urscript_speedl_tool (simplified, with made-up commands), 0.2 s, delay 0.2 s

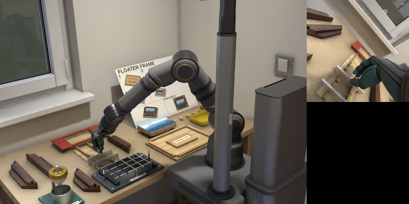R -242 693 1276, -3 100 4, -64 -5 77, 12, tips 13 27 105, 18 51 105, 4 52 105. Base. Camera 749, -1 36 93, 100 4 0

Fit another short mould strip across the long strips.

speedl(in_tool([0.000, -0.004, 0.034, 0.00, 0.00, 0.00]), a=5)
rq_move(215)
set_thumb([0.000, 0.000, 0.000])
set_index([0.000, 0.000, 0.000])
set_middle([0.000, 0.000, 0.000])
set_base([0.000, 0.000, 0.00])
